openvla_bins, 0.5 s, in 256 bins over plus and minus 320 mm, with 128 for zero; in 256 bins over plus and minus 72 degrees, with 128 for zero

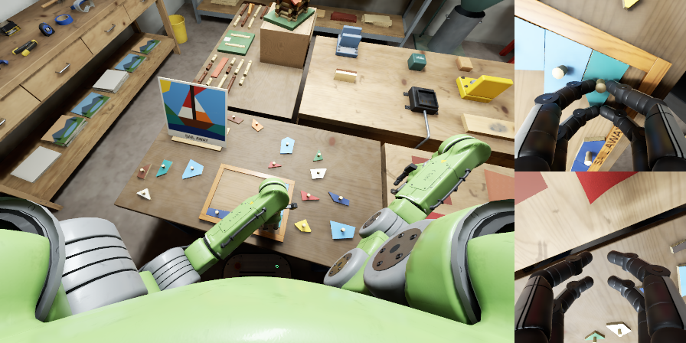R 539 67 730, 0 47 88, -58 72 -38, 17, tips 18 -17 146, 18 17 147, -18 17 146, -18 -17 146. L 44 183 756, 0 47 88, 10 88 -47, 9, tips 18 13 146, 18 -12 146, -18 -7 144, -18 7 144. Base. Head 0 62. Camera 787, 0 -47 -88

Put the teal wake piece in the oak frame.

128 128 128 128 128 128 35 128 128 128 128 128 128 128 128 128 128 128 128 128 128 128 128 128 128 32 128 130 128 128 125 128 128 124 129 128 132 129 128 128 128 128 128
